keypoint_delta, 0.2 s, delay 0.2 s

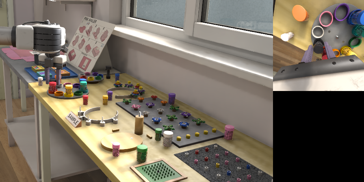R -348 443 1450, -1 100 0, 97 1 -23, 39. Base. Camera 488, 2 31 95, 100 -5 0

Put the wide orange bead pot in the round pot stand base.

R499482502500500497502500504
